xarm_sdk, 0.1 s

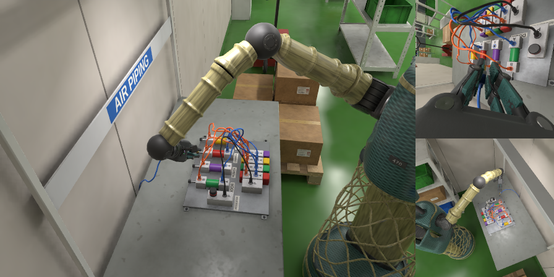R 701 -546 255, -70 -25 -67, 60 29 -74, 13. Base. Camera 1186 225 1078, -45 -62 -64, -79 61 -4
arm.set_servo_cartesian([701.0, -546.5, 255.0, -131.9, -3.3, 112.1])
arm.set_gripper_position(98)
base.move(0.0, 0.0, 0.0)

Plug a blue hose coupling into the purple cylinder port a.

arm.set_servo_cartesian([683.9, -547.9, 263.7, -134.2, 5.4, 99.6])
arm.set_gripper_position(0)
base.move(0.1, 0.0, 0.0)
